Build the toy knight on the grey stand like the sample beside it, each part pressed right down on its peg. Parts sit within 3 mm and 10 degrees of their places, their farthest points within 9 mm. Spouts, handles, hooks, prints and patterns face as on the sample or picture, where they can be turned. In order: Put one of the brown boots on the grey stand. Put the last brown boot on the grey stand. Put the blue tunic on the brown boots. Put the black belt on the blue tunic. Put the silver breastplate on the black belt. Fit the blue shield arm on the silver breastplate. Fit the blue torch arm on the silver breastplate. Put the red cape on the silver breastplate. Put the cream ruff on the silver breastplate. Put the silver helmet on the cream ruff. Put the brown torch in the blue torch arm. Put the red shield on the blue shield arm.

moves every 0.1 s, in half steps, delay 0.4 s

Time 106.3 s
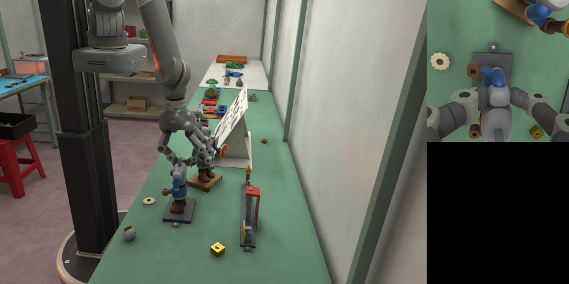C524 R477613470508600499599492492018t500479674i530594676m500520677r470595676e437457498

hold
hold
R500502500t500526488m500459478
R500500500t500509497m500485495
Rt500499500m500500501
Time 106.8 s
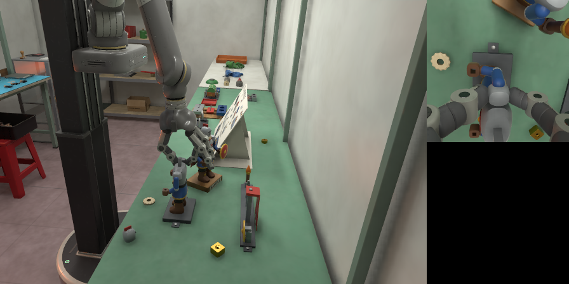C524 R477613470508600500599492492018t500478674i530594676m500520677r470595676e437456498

Rt500498500m500502500
Rt500497500m500502500
Rt500497500m500503500
Rt500492501i500513493m500507500r500514492
Ri500522488r500522487
Rr500523486
Ri500514491r500516489
R500496500i500511492r500510492
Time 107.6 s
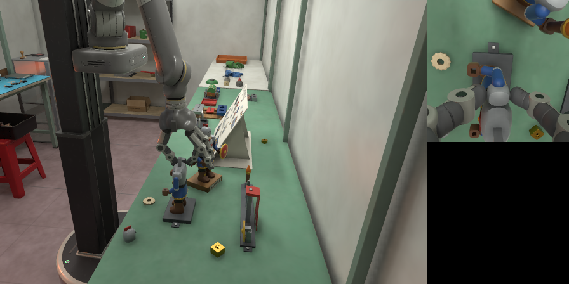C524 R477613470508600500599492492026t500474675i530594676m500524678r470595676e437456498

R500482500i500509493
R500468500
R498462501r500502498
R500464500
R501478502i500501499
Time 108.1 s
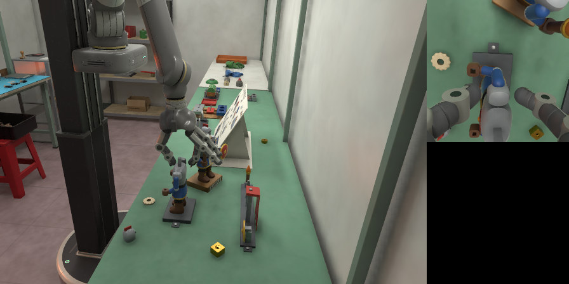C524 R477612470508600500599492492038t500468675i530620661m500530678r470622660e436455499

Rr500502498
Rr500503497
hold
Rt500499501m500501501
Rt500491504m500509503
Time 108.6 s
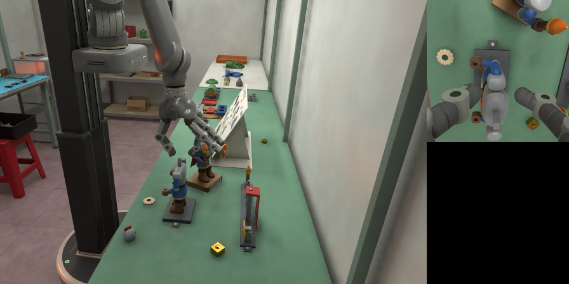C524 R477604470508600500599492492038t500468675i530624657m500530678r470622659e433450502

Rt500471507m500528506
Rt500453504m500547503
Rt500449497m500550497
Rm500535494
Rt500478494m500518495
hold
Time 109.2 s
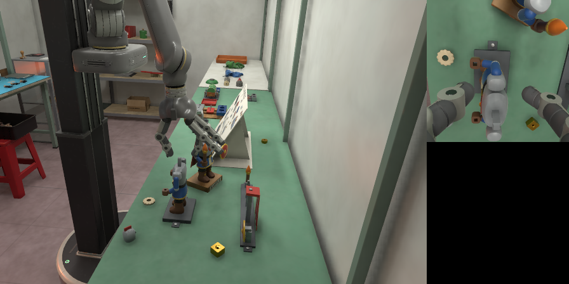C524 R477604470508600500599492492086t500446682i530624657m500555684r470622659e433450502

hold
R503486498500502500500t500502499m500496500r500503497
R507474495500510500500t500511500m500488500
R513468494500524500500
R523470491500538500500t500510499m500489499r500503497
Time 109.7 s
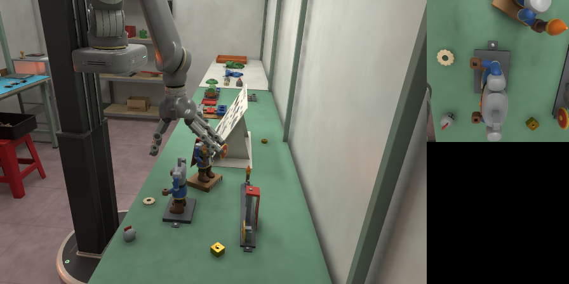C524 R477604470508600500599492492152t500408676i530624657m500590678r470622659e433450502

R533476487500552500500t500508499m500489499
R538482484500560500500t500507499m500489500
R540490485500564500500t500506500m500488500
R540496485498564501500t500507500m500487500
R539498483498564501500t500508500m500488500
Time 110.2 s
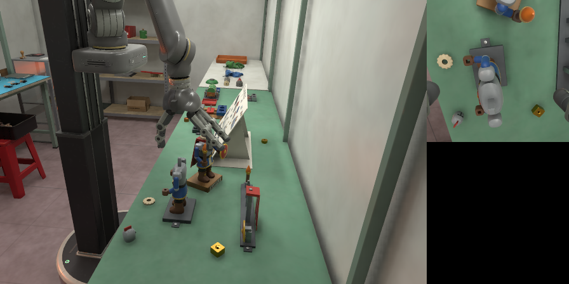C524 R483596468507600497590492458126t500423676i530624657m500572678r470621660e436447508

R541500482497566499500t500508500m500488500
R539504483499566498500t500508499m500488500e547522519
R542506483499564498500t500509500m500488496e546526517
R541508482498564501500t500509500m500488491e550530519
R540508485498564501500t500510500
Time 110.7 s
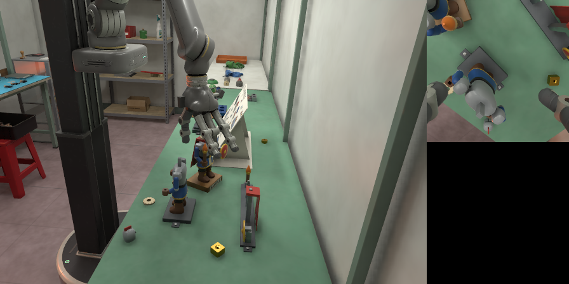C524 R495596463504600493547492412099t500432676i530624657m500554678r470621660e450450516

R540508485497566499500t500510500m500495493
R539508483497566499500t500510500m500496493
R541508482500564500500t500510498
R541510482500564500500t500512491
R541512482498564501500t500512486
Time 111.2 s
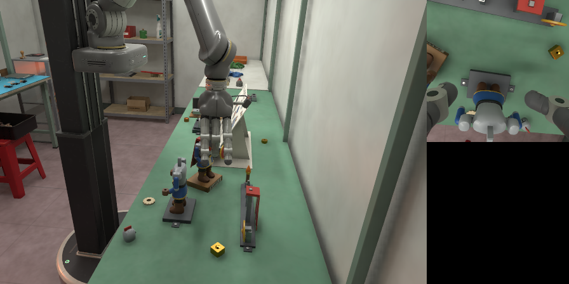C524 R506598458498600491485491401071t500445676i530624657m500539668r470621660e464459521

R539512483497564499500t500509496i500499501m500495499r500503497
R539512483499564498500t500509502i500494505m500484495r500500499
R538512481500564500500t500498501i500501500m500501500r500504496
R540512480500564500500t500501495m500503501
R541514482500564500500t500498492m500510502r500509492
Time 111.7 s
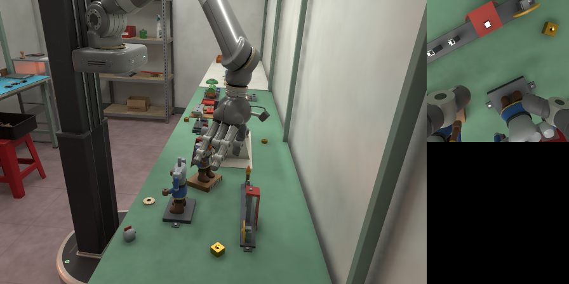C524 R516600454493600493434491425053t500460666i530624657m500536664r470621660e475473524

R539518483498564501500m500505501r500505496
R536526482497562499500r500505496
R530540484499550498500
R522550490499536498500
R513544494499520498500
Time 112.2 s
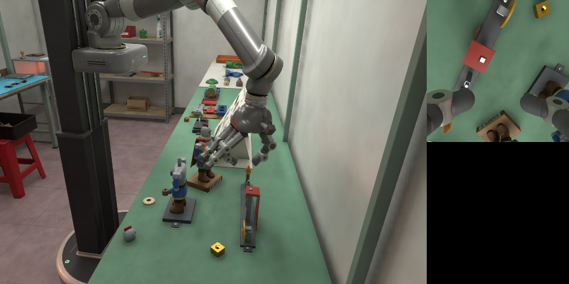C524 R528605448490599499402490485051t500462661i530624657m500536663r470624658e482492521

R505532497
R500516500501502497500
hold
R500500500500500500500
hold
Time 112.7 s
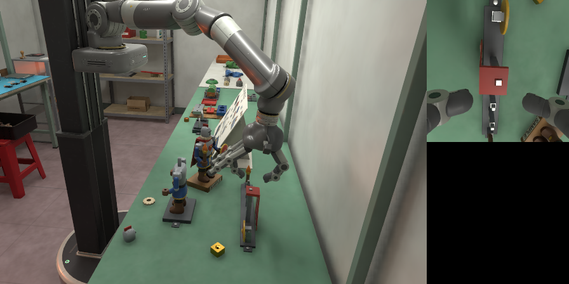C524 R532616446490599501401490509052t500461661i530625657m500537664r470623658e482509516

hold
R499508498
R499520498
R500532500499498498500
R502536499
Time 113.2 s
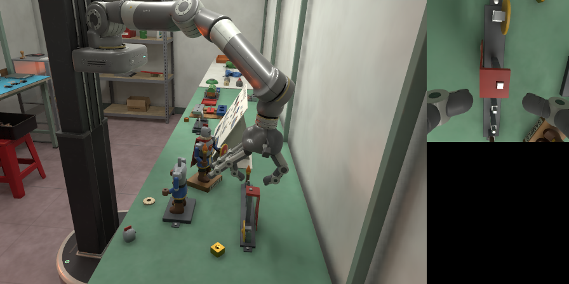C524 R532616446490600501401490509052t500461661i530625657m500537664r470623658e482509516

R500530500498500501500
R498522501
R500510500
hold
hold
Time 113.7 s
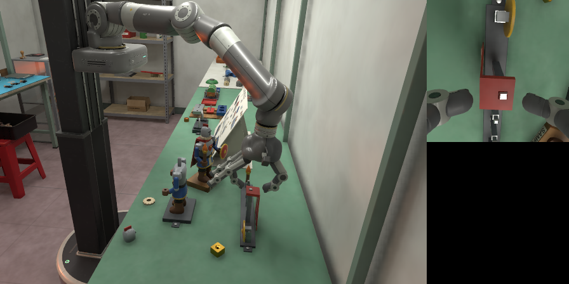C524 R532624446490600501401490509052t500461661i530625657m500537664r470623658e481515515

Rt500503497m500496496
Rt500505497m500495497
Rt500505497m500495497
Rm500496499
Rm500494499
Rm500495500
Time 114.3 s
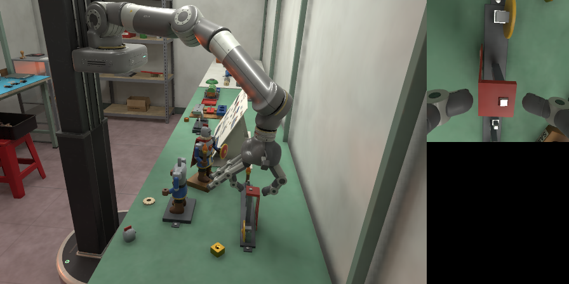C524 R532625446490600501401490509047t500463659i530625657m500534661r470623658e481516515

Rt500496502m500495500
Rm500495500
Rt500502500m500499500
Rt500507498i500498502m500495498r500500499
Ri500495504m500496498r500499501
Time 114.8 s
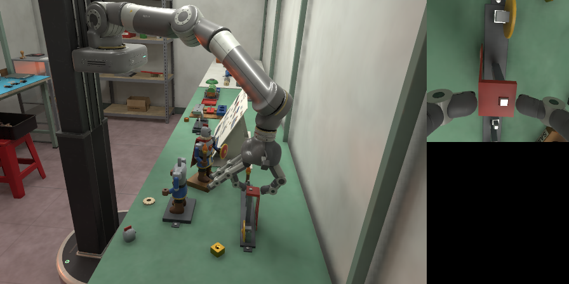C524 R532625446490600501401490509038t500466658i530625657m500527660r470623658e481516515

Ri500494505m500495498r500498501
Ri500494505
Rt500503499m500495498r500499500
Rr500497503
Rt500503499m500494498
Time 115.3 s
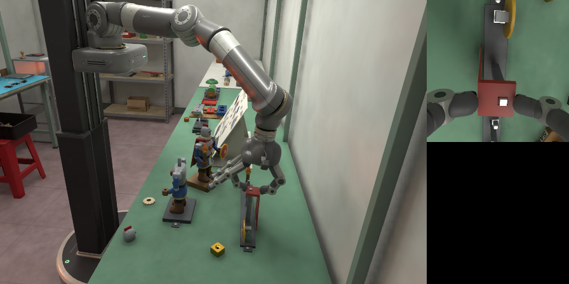C524 R532625446490600501401490509034t500469658i530621660m500526660r470621661e481516515

Ri500499501
Rr500500499
hold
R500500500
R500490500
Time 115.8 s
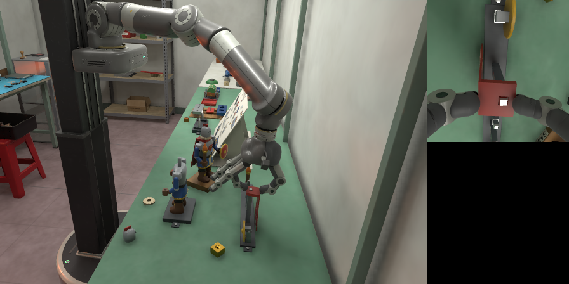C524 R532625446490600501401490509033t500469658i530617663m500525660r470618663e481516515

R500478500
R500462500t500504499i500499500m500494498
R500446500t500505498i500498501m500493497r500505496
R500424500
R498404501t500506498i500498502m500491497r500504497
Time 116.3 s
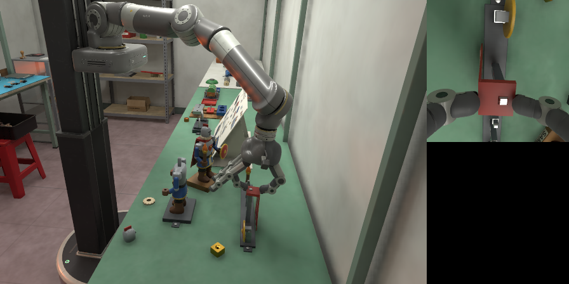C524 R532624446490600501401490509033t500469658i530617664m500525660r470614666e481514515

R494388502
R489382502t500507497i500497502m500489496r500502499
R486384505502500499500
R479392505t500509497i500498501m500487495r500499501
R467416508500500500500t500509496i500497502m500487494r500498502
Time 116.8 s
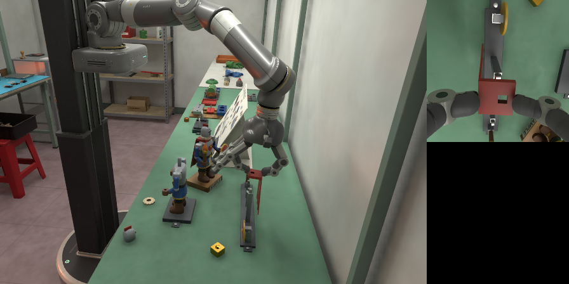C524 R532600446491600500401491509032t500469658i530614665m500525660r470616664e482497520

R456446510500500500500
R440478514501500497500t500510496i500496502m500485493r500498501
R422502517501500497500
R403514525501500497500t500511495i500497502m500483492r500501499
R391516528499500496500
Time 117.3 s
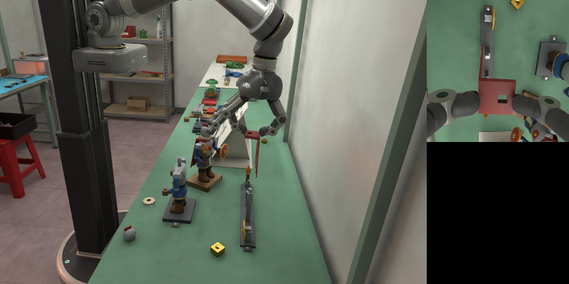C524 R524575448492600500401493509032t500469658i530610668m500525660r470615665e478475526

R385522527499500496500t500512494i500497502m500482491r500503498
R387532526499500496500
R406554523501502497500t500513494i500496502m500480490r500502498
R428572518501502497500
R455578512t500514493i500497502m500479489
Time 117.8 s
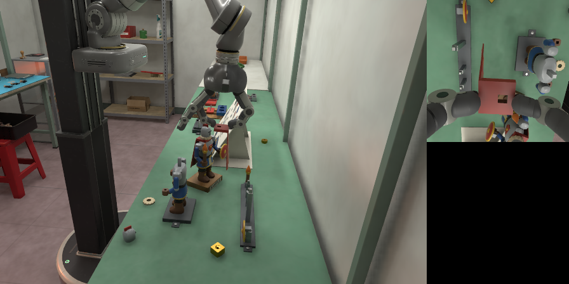C524 R500578454497600500400497509032t500469659i530606670m500525660r470610669e469457533

R475574505t500515493i500497502r500502499
R485556503i500497502m500478489
R488534503i500497502m500477488r500503498
R491514501t500516492i500497501
R497504499m500476487r500501499
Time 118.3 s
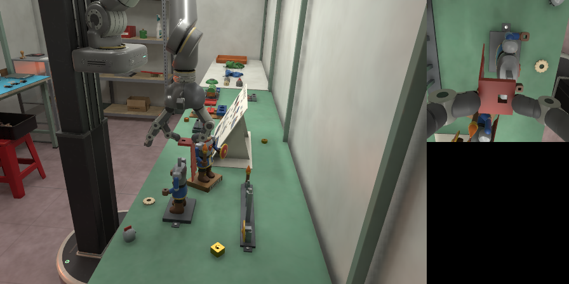C524 R480597459500600500400500509032t500470659i530602673m500525660r470607671e466457527

hold
Rt500517492i500498501m500475487r500501499
hold
hold
R501500502501498497500
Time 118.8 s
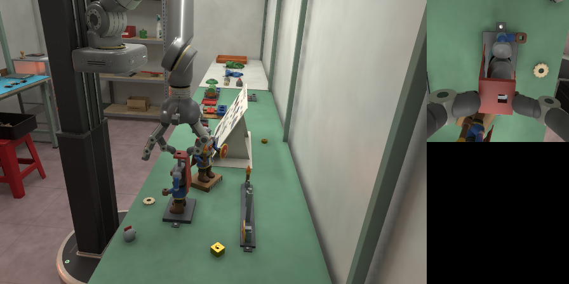C524 R478602459500600500400500509032t500470659i530597675m500525660r470606672e467460525

R499500503499498491500
R498502501498498489500
R496506501
R501508502
R503510501t500517491i500499500
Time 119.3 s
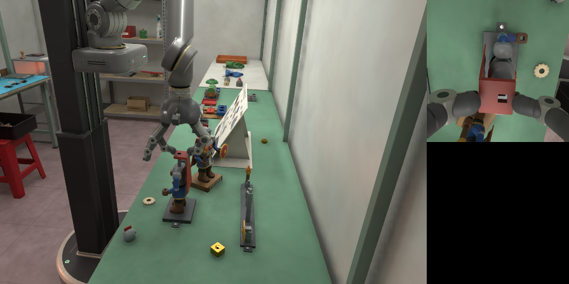C524 R478602459502600500400502508032t500470659i530596676m500525661r470603673e465458524

R500510500
R497508499e497504492
R500508500e497504492
R500510500e501504494
R500510500e502506496
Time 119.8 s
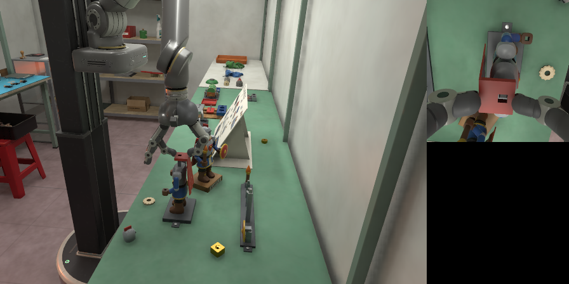C524 R478604459505600499400505508032t500470659i530595676m500525661r470603673e464459522

R500510500e502506496
R500508500e501504497
R500508500e499504496
R500508500
R500508500
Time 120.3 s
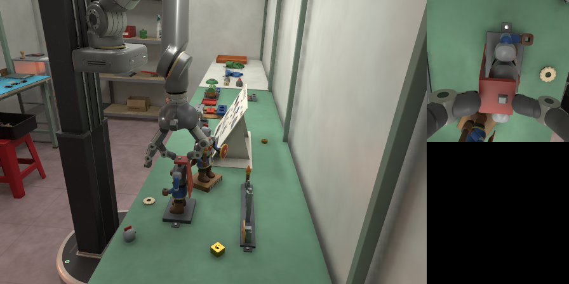C524 R478607459505600499400505508032t500470659i530595676m500525661r470603673e464460520

R500510500
R498510501
R498508501
hold
hold
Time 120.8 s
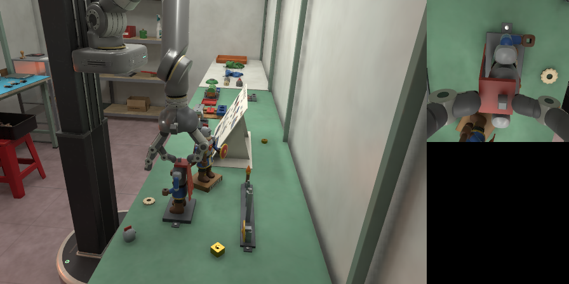C524 R478609459505600499400506508032t500470659i530595676m500525661r470603673e465462519

R500506500
R500510500
R500514500
R498518501
R498522501
R500524500
hold
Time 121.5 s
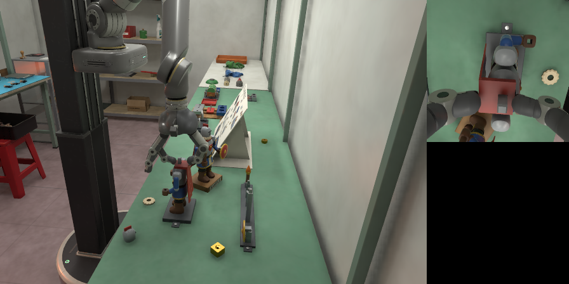C524 R478610459506600498400506508032t500470659i530595676m500525660r470603673e465462519

hold
R501512502
R499508503
R499504503
R499500503
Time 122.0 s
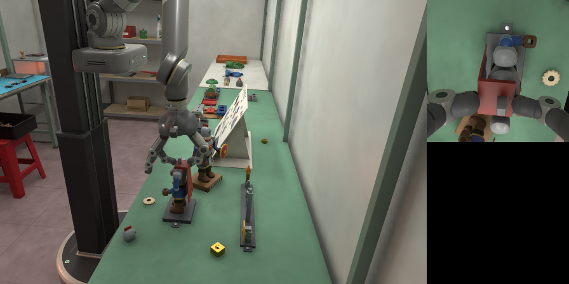C524 R478611459506600498400506508033t500469658i530595676m500525659r470603673e465463518

hold
R500500500
hold
hold
Rt500513494m500481491r500503498
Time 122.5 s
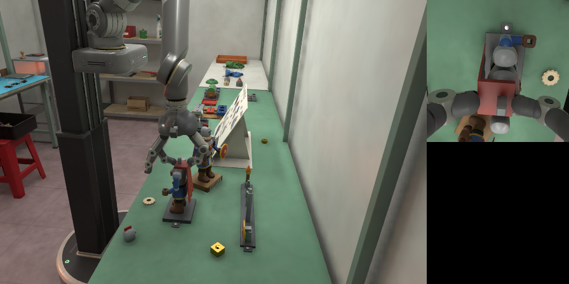C524 R478611459505600499400506508032t500469659i530595676m500524660r470603673e465463518

R500498500t500505498m500493497r500501499
Rt500499500m500501500r500501500
Rt500498500m500502500
Rt500496500m500504500
Rt500495500m500505500
Rt500491503i500514493m500511504r500511493
Rt500494503i500517491r500513491
Rt500497502i500521488r500515489
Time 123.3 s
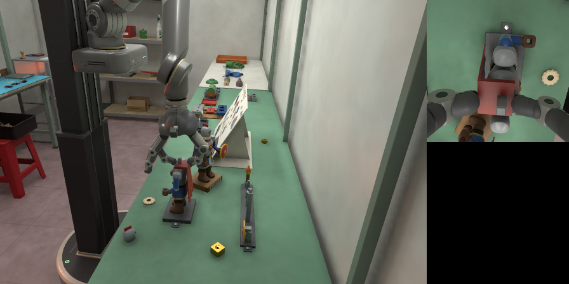C524 R478611459505600499400505508034t500468659i530595676m500525660r470603674e465463519

Ri500517488r500510492
R500498500i500513490r500509493
R500486500r500505496
R498472501r500505496
R495454503500496500500i500505496r500504497
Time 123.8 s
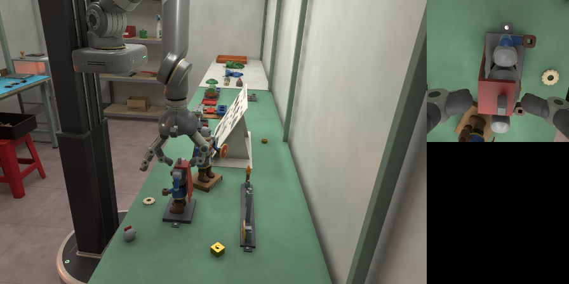C524 R478611459505600499400506508052t500461662i530617663m500536664r470617664e465463518

R487446506500492500500i500504496
R469458511499480503500i500503497
R453482520501470504500
R439510524502460503500
R430534526502454503500
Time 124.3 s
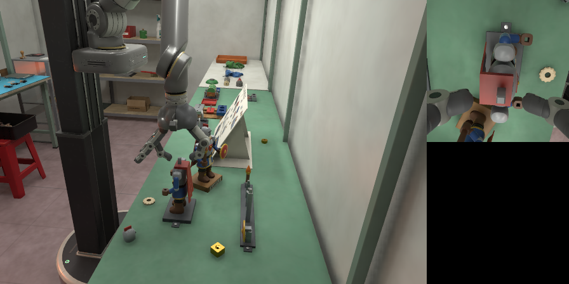C524 R477603459506600498400506506052t500461662i530623659m500536664r470624658e462456523

R429554527501454504500
R433570526499458503500
R444584524499464503500
R452594518499470503500
R464602515499478503500
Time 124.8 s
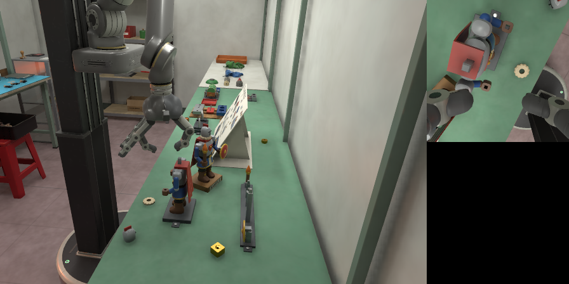C524 R462604465503600500404503471052t500461662i530625657m500536664r470624658e453452516

R475604510498484501500
R485592506500490500500
R492576503
R497554502499500498500
R499534503
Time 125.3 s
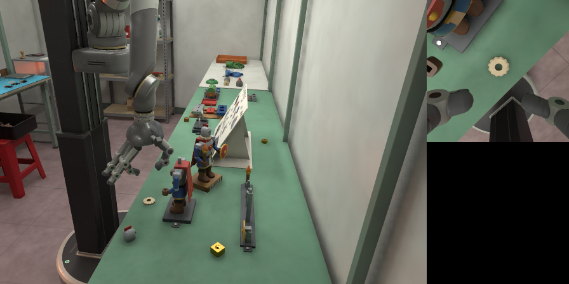C524 R448630471500600500417500444052t500461661i530625657m500537664r470624658e446468495

R500514500
hold
hold
R500500500
R502502499t500500499
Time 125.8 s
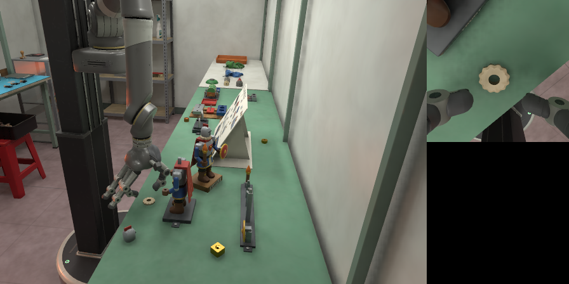C524 R447646472500600500419500441052t500461661i530625657m500536664r470623658e443480487

R508514497500498500500
R513526494498496501500
R511532495
R506530498
R501516502
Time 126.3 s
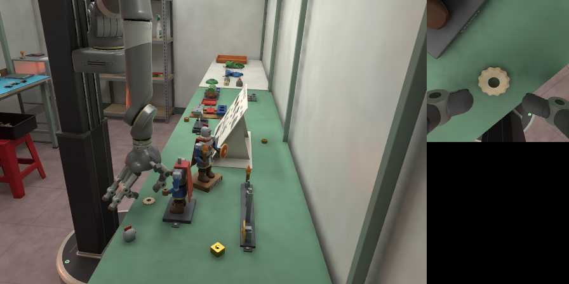C524 R448648471500600500420500440052t500461661i530625657m500537664r470623658e444481487

R500504500
hold
hold
Rt500505497m500495496
hold
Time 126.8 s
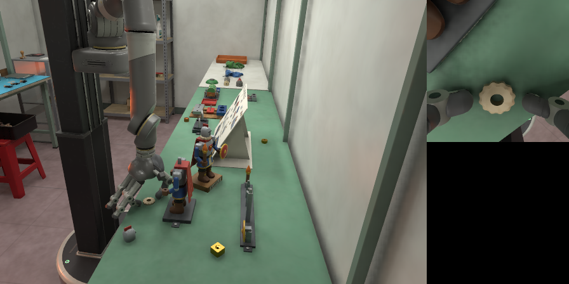C524 R449653470500600500420500440052t500461661i530625657m500537664r470623658e445487485

Rm500496497
Rm500496499
Rm500495500
Rt500501500m500495500
Rt500496502m500495500
Rm500495500
Rm500495500
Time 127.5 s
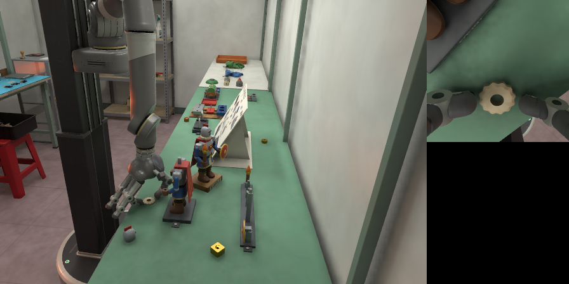C524 R449653470500600500420500440041t500466657i530625657m500531660r470623658e445487485

Rm500495500
Rm500495500
Rm500495500
Rm500495500
Rm500495500
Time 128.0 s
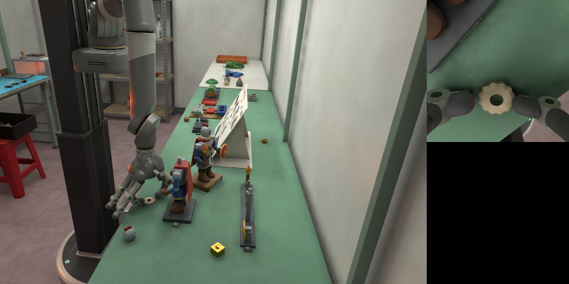C524 R449653470500600500420500440037t500463659i530625657m500523660r470623658e445487485

Rm500495500
Rm500495500
Rt500504499i500498502m500496498r500500499
Rt500508497i500493506m500492495r500497503
Rt500512496m500488492r500493506
